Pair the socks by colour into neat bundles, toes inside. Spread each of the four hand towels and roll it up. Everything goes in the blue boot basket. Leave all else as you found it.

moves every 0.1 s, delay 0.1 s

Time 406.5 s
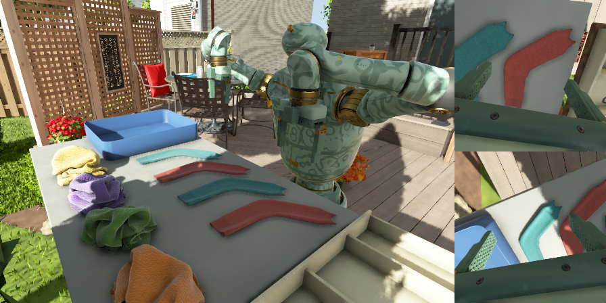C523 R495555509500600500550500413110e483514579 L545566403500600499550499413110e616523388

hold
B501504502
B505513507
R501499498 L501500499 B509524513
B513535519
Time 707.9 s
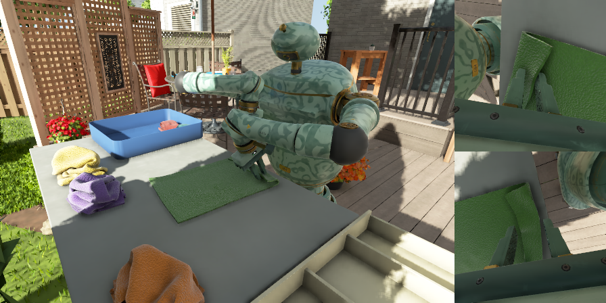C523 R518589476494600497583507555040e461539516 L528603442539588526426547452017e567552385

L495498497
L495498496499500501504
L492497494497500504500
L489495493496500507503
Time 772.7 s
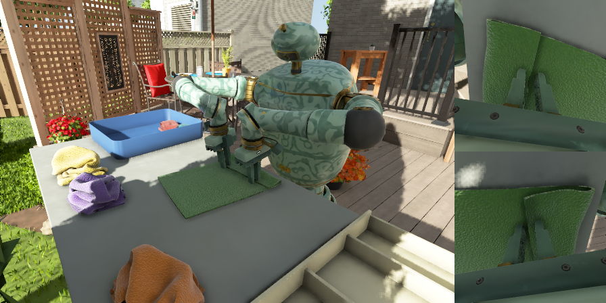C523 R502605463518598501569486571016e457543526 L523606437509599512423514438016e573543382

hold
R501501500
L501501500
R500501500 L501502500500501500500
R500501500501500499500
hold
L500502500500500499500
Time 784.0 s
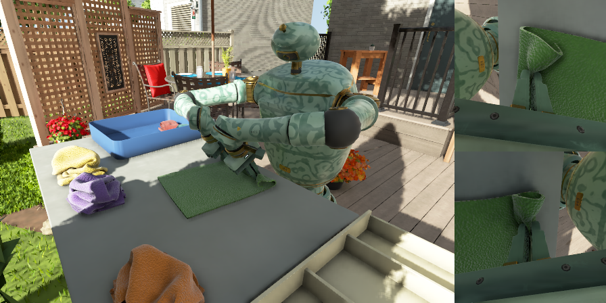C523 R508603468550583525557447563007e458560524 L525604441545583532429556457005e563544388

R502495501503504506500 L501494500497500501500
R502489500506507510500 L501488500493500502500
R502485500507508512500 L502485500492500503500
R501485500506508512500 L501485500493500503500
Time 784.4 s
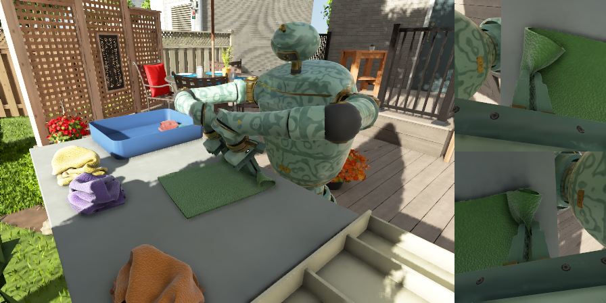C523 R508599468542587527568450553007e458555521 L525599441543587526427550453005e563539389

R500486499503505508500 L499486500495500502500
R500487499500502504500 L499487500497501502500
R499487499 L499487500498500502500
R498489499499500501500 L498489499
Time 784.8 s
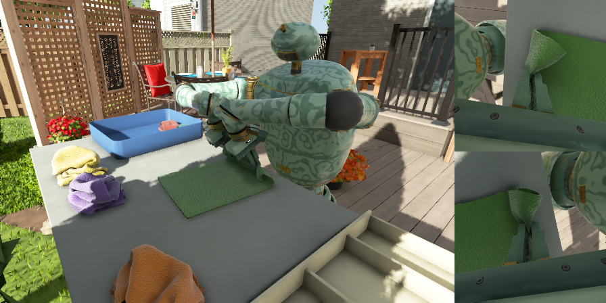C523 R508593468536589527575455549007e459550519 L525594441540589521425545451005e563533390

R493498496500500500500 L493498495501500499500
R487509493502500497500 L487509492502500497500e491518502
R487518492503500495500 L487517492502500496500e489538500
R490521494503500495500 L490521493502499496500e492551499
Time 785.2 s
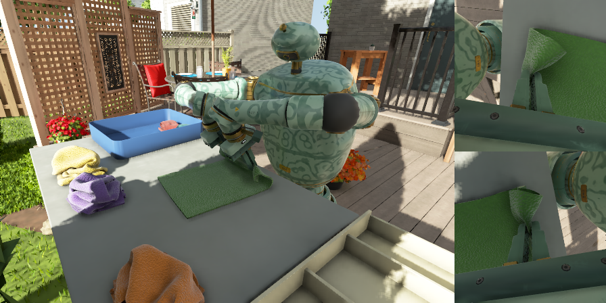C523 R503596465540587529573451548007e459551518 L520596438544587523427549453005e560541390

R496518497503500497500 L495520496502499497500e495541501
R499513500502500498500 L499514499501500498500e497520502
R500507501 L501507501
R500503501
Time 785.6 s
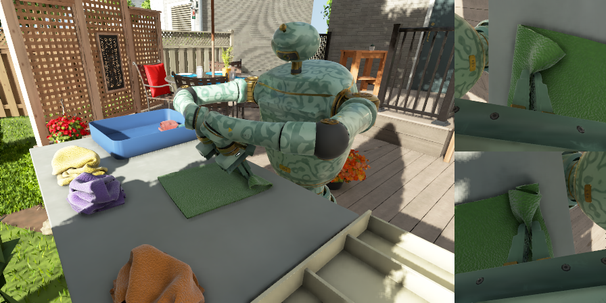C523 R502602464543584531571446546007e460554517 L519603438546585525429553453005e559552391

hold
hold
hold
R503494501496498503500 L503494502498500502500
R506488503493496506500 L506489504495500505500
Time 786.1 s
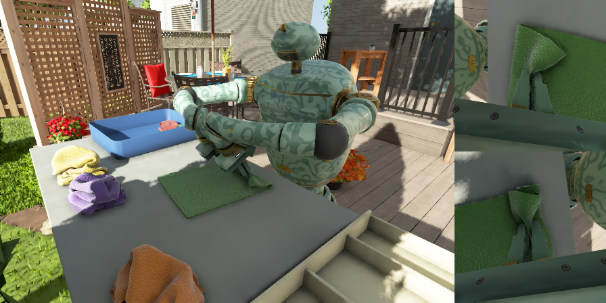C523 R502602464543585531571447547007e459554518 L519603438546585525429552453005e559552390

R507485504493495506500 L508486505494500507500
R507486504493495506500 L508487506495500507500
R510491505492496509500 L509491507494501510500
R513495508492498512500 L512496508492501512500
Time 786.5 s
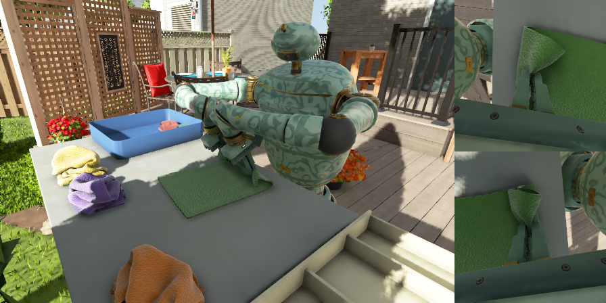C523 R505597466532592523572461557007e458549520 L522597440536592517424540449005e563547388

R514497509492499513500 L514498509491501513500
R513499508492499513500 L514499508491501513500
R512503508492500513500 L512503508492500513500
R512507507492500513500 L511508507493500513500
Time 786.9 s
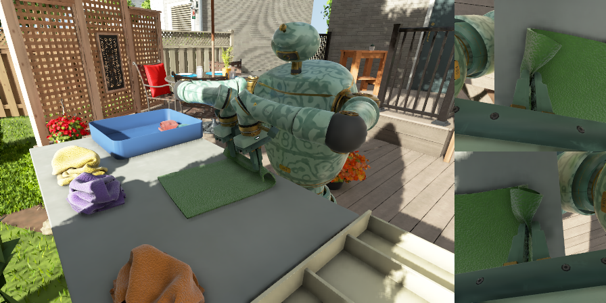C523 R511596470512599511577484562007e459547519 L528597443517598504417517447005e567546385

R511509507492499512500 L511510507492501512500
R511509507492499512500 L511510507491501512500
R511511507492499513500 L510511507492501512500e497505501
R510513506493499512500 L510513506493501512500
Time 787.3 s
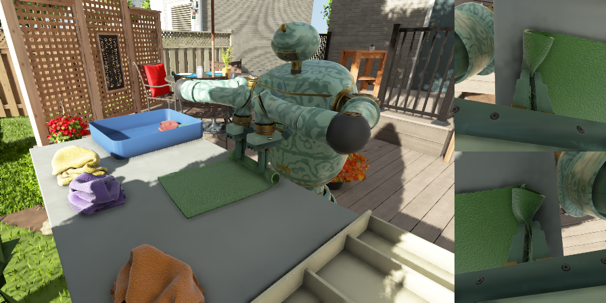C523 R515601473493600499577506563007e461545514 L532602446498600492415494447005e567547385

R506511503496500508500 L506511503495501508500
R502506501499500503504 L502507501498500502510
R502503501500500500500 L502505501500500499505
R503502503501500498514 L504504502501500498516
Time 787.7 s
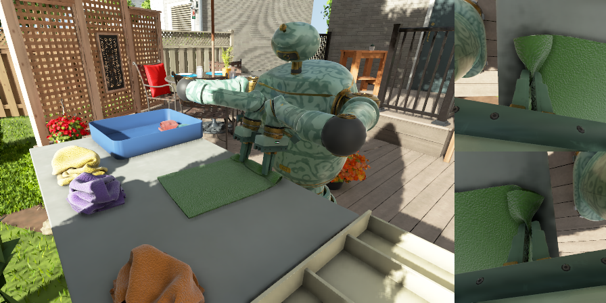C523 R518605474483598493576517563011e463545510 L534605448488598486416483448016e566548386

R504501503 L505501503501500498500
R505500503501500498511 L505500503501500498511
R505500503 L505501503502500498500
R504500503501500499511 L505501503501500498510
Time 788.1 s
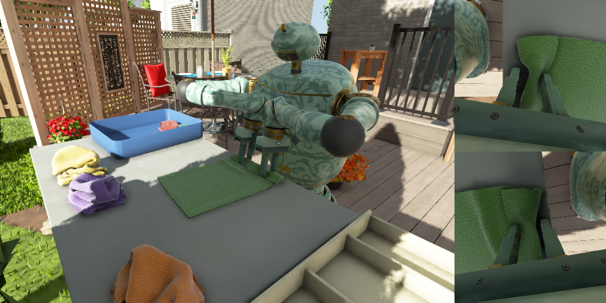C523 R519605475486599495576514563032e463546510 L536606449490599488416485448033e566549386

R505500503501500499500 L505501503501500498500
R505499503501500498500e501507499 L504499503501500498500
R503494502 L503494502
R501489501501500499500 L501489501501500499500
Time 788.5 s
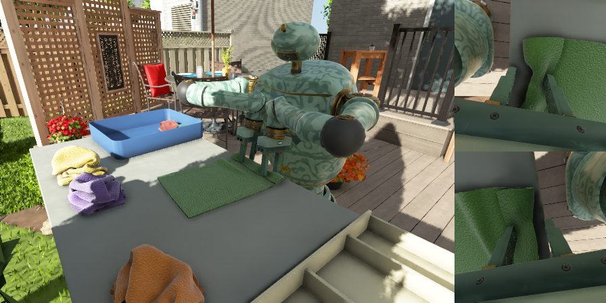C523 R521605476488599496577512563043e463548510 L538605450493599489415488448043e565547386

R500486500 L500487500501500499500
R499486500500500499500 L501487499500500498500
R496491507 L504491494498500498500
R493497514 L508496488496500497500
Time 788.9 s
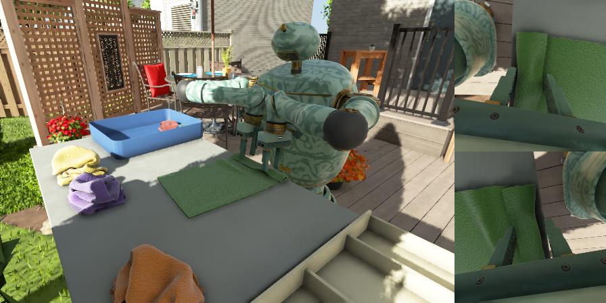C523 R521599476489599496577511563043e462545512 L538600449495599490415490448043e567542386

R492499516 L511498485495500497500e509496495
R492499514 L510499486496500497500
R495499509 L506499491
hold
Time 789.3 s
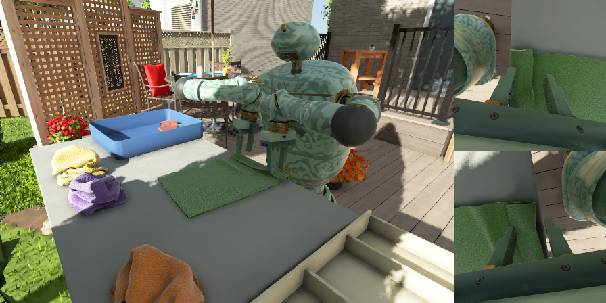C523 R517599483489599496577511563043e459545519 L542600443499599484415491448043e571541384

L501499500499500500500
hold
R500500501 L500500501
R500500501501500500497 L501500502499499500497
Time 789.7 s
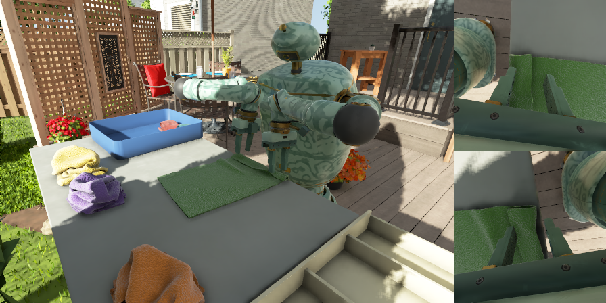C523 R517599483489599497577511563043e459545519 L542600443499599483415490449043e570541384

R501502500501497499500 L509501507497496499500
R501504500502495498500 L516503511495494498500
R500508501501496499500 L512507509496496499500
R500511501 L504511503
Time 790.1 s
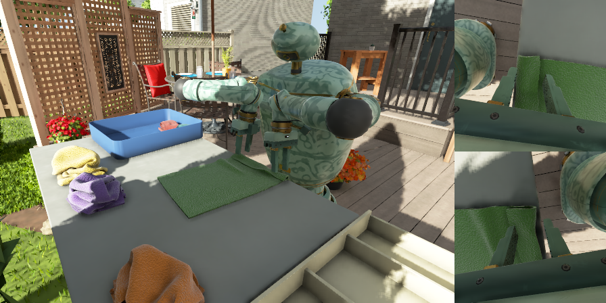C523 R517600483491600498574508567040e459547519 L546601446501598478418489444040e564537388

R501513500 L501513500
R500512500500500500493 L500512500500500500492
R499507500499500501500 L498507500499500501500
R497502498498500503491 L496502499498500502491
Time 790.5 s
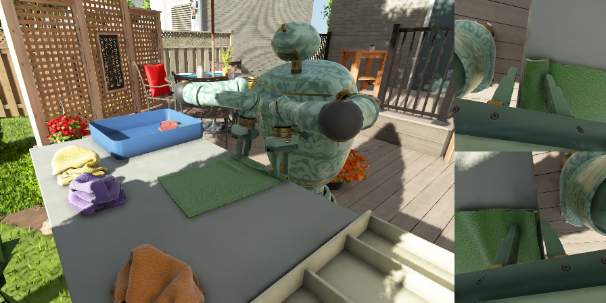C523 R517606483491600498573508567033e459549519 L547606446501597477418488444032e563541388

R496501497497500504500
R496501497497500504493 L499501499500501501492
R497501498498500503500 L498500499500501501500
R497500498499500502493 L498500498499500501494
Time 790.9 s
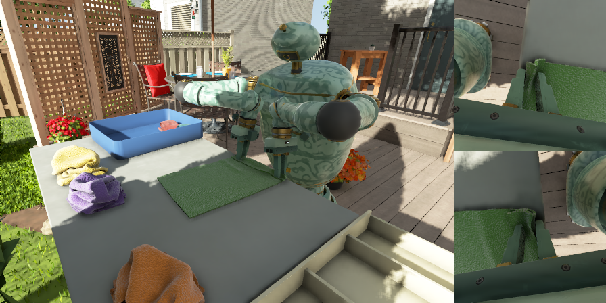C523 R515606482485599494573515567018e459548518 L546606446499597476418485445017e563540389

R496500498499500502500 L497501498498500502500
R497501498499500502496 L497500498498501502496
R498500499 L498500498
R498500499 L499500498500500500500
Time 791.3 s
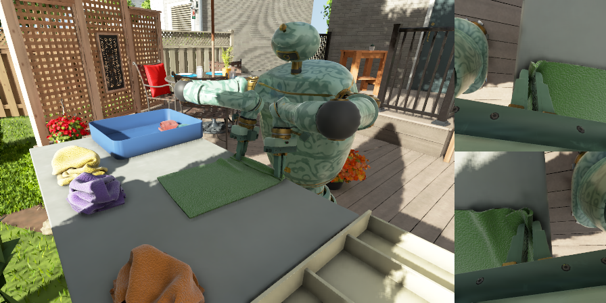C523 R514606481483598492572518567009e459547518 L544606445497596474418482445008e562539389

hold
hold
R499500500
hold
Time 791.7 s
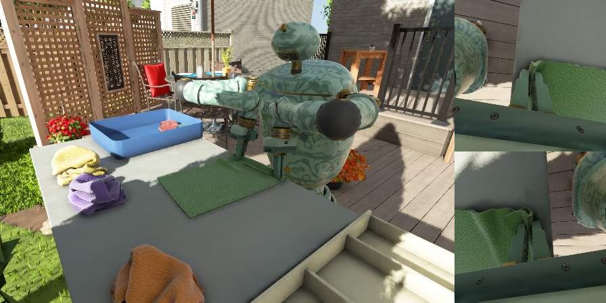C523 R514605481483598492572518567008e459547518 L544606445497596474418482445008e563540389

hold
hold
R503499502 L500499499
R506497504501499499500 L499497499501500500500
R507496505501499498500 L500496498501500499500
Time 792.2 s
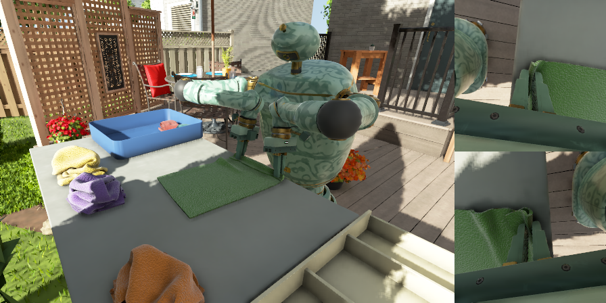C523 R515605481483598493572517567008e459546517 L544605444497597474418483445007e563539388

R507495504501500497500 L500494498502500498500
R502489501503501495500 L498489498504500496500e510501493
R496484497506502492500 L495484497507498494500
R492486495507503490495 L493486495509498492500
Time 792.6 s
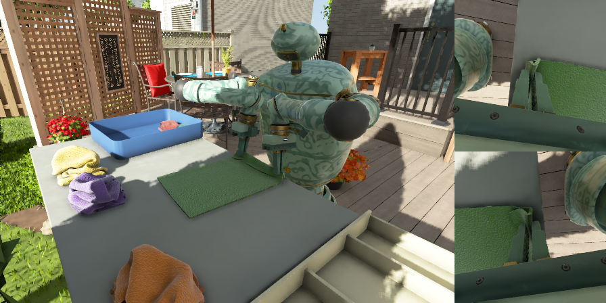C523 R516600482491600498574508567007e458546520 L543601443503598481418491443007e568539386

R490490494508503489500 L491490494510498491500
R490492493508503489500 L491492493509498490500
R490492493508503489500 L490492493509498490500
R489496493507503490500 L489496493509498492500
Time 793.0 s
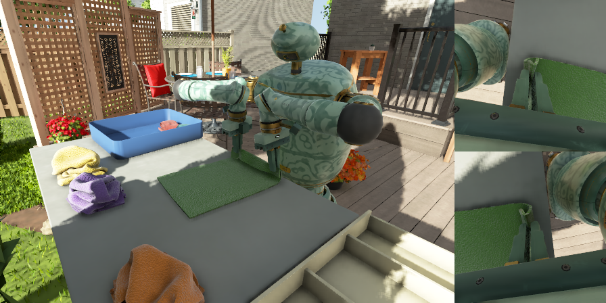C523 R511596479508599510576487563005e457548525 L538597440518598495420512441007e572540383

R488501491507503491500 L488501492509498492500
R487503491507502492500 L488503491508498492500
R487504491507502492500 L488504491508499492500
R487508491508503490500 L488508491510499492500
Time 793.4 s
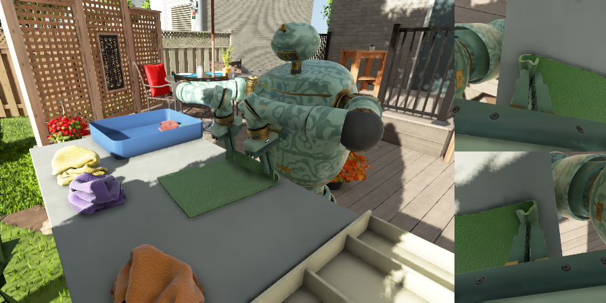C523 R505597474522595520576470558004e456550526 L533598436530595509424530442006e572544383

R488513492509503489500 L489513492511499491500
R496513497507503491500 L496513497510499493500
R504509504505502494500 L504509503507499496500
R508505507504501496500 L509505506504499497500
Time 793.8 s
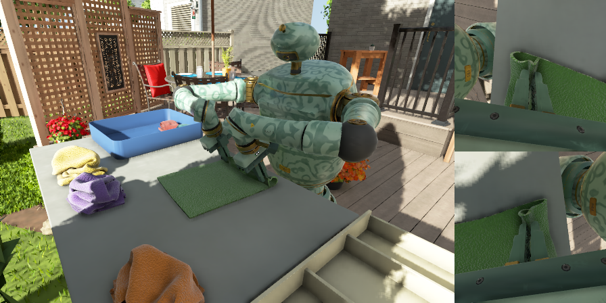C523 R503602473536589529572454551004e457554524 L531603435540589523429546446006e571551383

R508503506503501497500 L509503506502500497500
R505502504 L505501504501500498500
R502500502501500499500
hold
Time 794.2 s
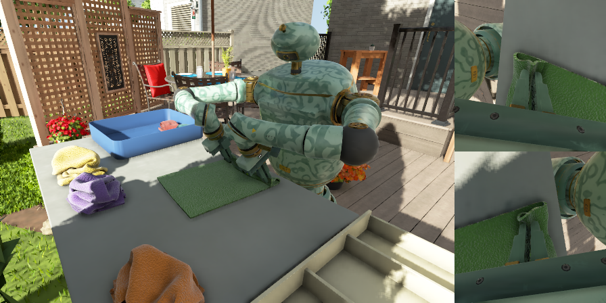C523 R505603474539587531571450549004e457556524 L533604436543587525431549447006e572552383

hold
R505492503501500498500 L504492503502500498500e500499500
R509485506502501496500 L509485507503500496500e500494500
R512488508502501497500 L512487509503500495500
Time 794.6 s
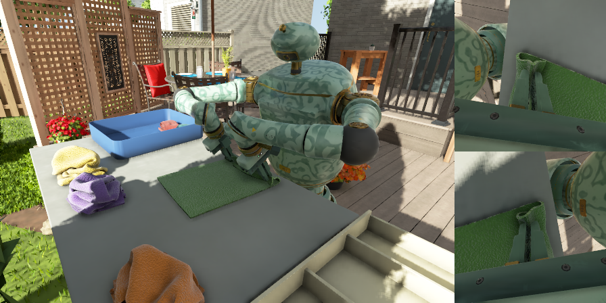C523 R507600476541585532570448548004e457555525 L535601437545585527432552448006e572551383

R513495509502500498500 L513495510502500496500
R508504506 L508504506501500498500
R502511501501500499500 L501511501
R496511497 L495511497
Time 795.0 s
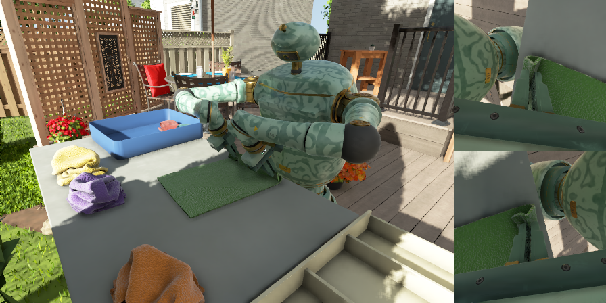C523 R510601478543584534569446547004e457558525 L538602440548583529434556449006e572552382

R492508495 L493508494
R492504495 L493504494
R494502496 L494501495
R494502496 L494501496
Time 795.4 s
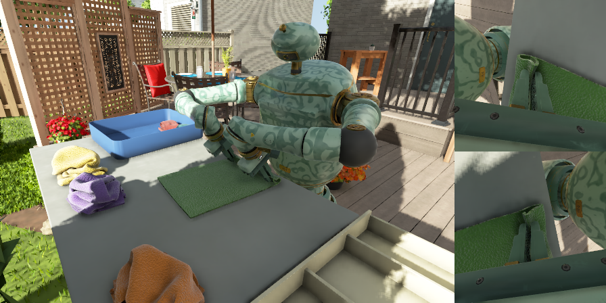C523 R507603476543583534569445547005e457558524 L535604437548583529434556450007e571553383

R494502496 L494501496
R496501497
hold
hold
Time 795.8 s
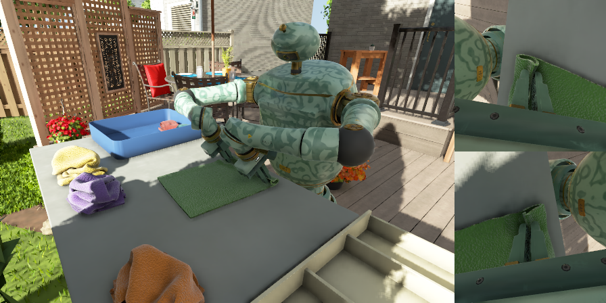C523 R505604474543583535569445547005e457557524 L533604436548583529434556450007e570553383

hold
R505492502499500501500
R512485505
R518486508 L500499500
R519491509
